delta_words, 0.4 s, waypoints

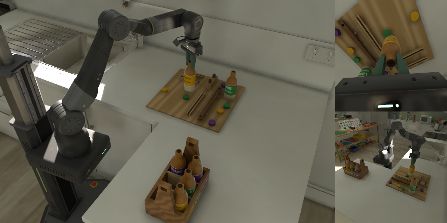R 111 822 1306, 0 100 0, -59 0 81, 25. Camera 1924, 0 65 76, 100 0 0

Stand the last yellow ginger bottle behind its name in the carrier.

R left 42 up 29 near 139 ccw 2 close 25
